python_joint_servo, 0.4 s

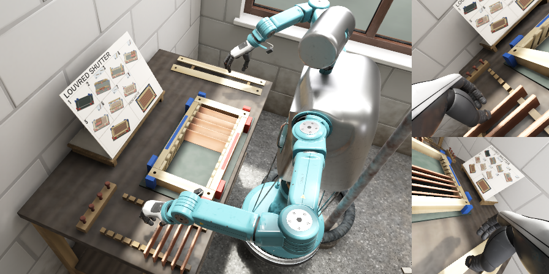R joints 115 76 -105 134 71 -54 35, 442 -240 122, 0 0 -100, 86 50 0, 49, tips 15 14 124, 21 79 126, 4 79 125. L joints 87 100 -87 101 90 -41 0, 444 552 77, 0 0 -100, -100 1 0, 15, tips 16 -32 124, 21 -62 125, 4 -62 125. Torso joints 232. Base. Camera 192 948 1040, 19 -62 -76, -93 -36 7
right.servo_j([1.999, 1.327, -1.835, 2.346, 1.234, -0.946, 0.607])
right.gripper.move(0.049)
right.move_thumb(0.015, 0.014, 0.124)
right.move_index(0.021, 0.079, 0.126)
right.move_middle(0.004, 0.079, 0.125)
left.servo_j([1.516, 1.747, -1.520, 1.757, 1.579, -0.723, 0.005])
left.gripper.move(0.015)
left.move_thumb(0.016, -0.032, 0.124)
left.move_index(0.021, -0.062, 0.125)
left.move_middle(0.004, -0.062, 0.125)
torso.move(0.232)
base.move(0.000, 0.000, 0.000)

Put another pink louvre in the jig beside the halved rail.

right.gripper.move(0.050)
right.move_thumb(0.016, 0.014, 0.124)
right.move_index(0.021, 0.078, 0.126)
right.move_middle(0.004, 0.078, 0.125)
left.servo_j([1.467, 1.727, -1.576, 1.735, 1.576, -0.623, 0.000])
left.gripper.move(0.006)
left.move_thumb(0.016, -0.037, 0.124)
left.move_index(0.021, -0.057, 0.125)
left.move_middle(0.004, -0.057, 0.125)
